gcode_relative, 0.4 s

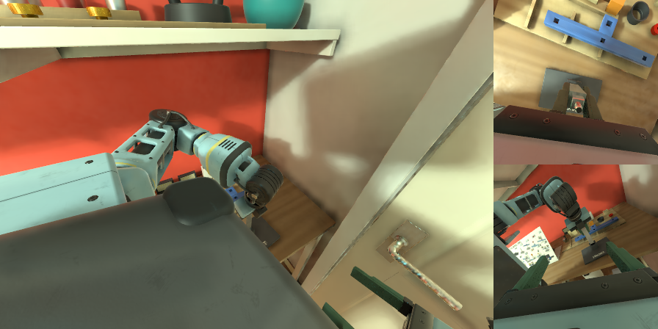R 299 23 268, 0 98 -22, 94 -8 -33, 110. L 322 328 138, -1 35 -94, 100 -1 -1, 24. Base. Head 51 39. Camera 115 67 614, 49 61 -63, 78 -63 0

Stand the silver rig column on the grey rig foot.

T2 G91 G1 X-0.3 Y0.3 Z-9.1 A0.0 B0.0 C0.0 S1.0
